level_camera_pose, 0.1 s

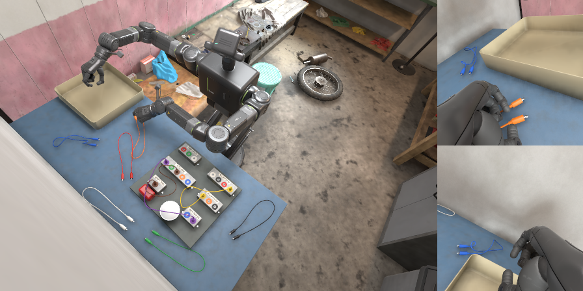R -482 915 847, -7 90 -42, -58 -38 -72, 11, tips 18 29 106, 17 65 108, 6 43 74, -10 40 66, -22 39 60. L -259 1057 806, -9 92 38, 97 0 24, 11, tips 17 -29 106, 18 -65 108, 6 -43 74, -10 -40 66, -22 -39 60. Base. Camera 1103, 11 85 52, 99 -13 0
R379729462493590458442462428011t500500500i500500500m500500500r500500500l500500500 L435764452491592538597500524011t500500500i500500500m500500500r500500500l500500500 B500500500

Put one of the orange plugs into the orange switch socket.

Rm500501499 L433767452491592538598500522011l500500501
